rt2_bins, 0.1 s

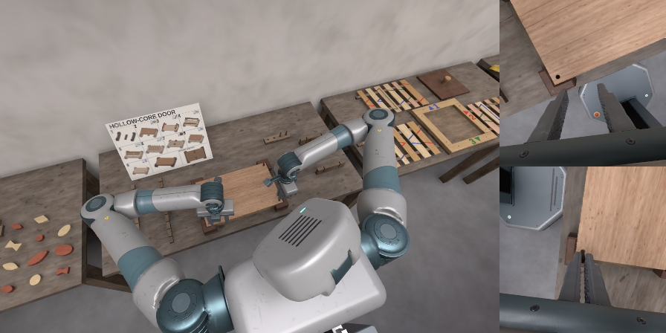R 405 -165 931, 0 0 -100, 100 1 0, 6. L 373 122 949, 0 0 -100, -26 -97 0, 49. Base. Camera 34 126 1904, 49 -19 -85, -33 -94 2

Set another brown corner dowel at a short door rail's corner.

0 128 128 127 128 128 128 255 128 128 128 128 128 128 157 128 128 128
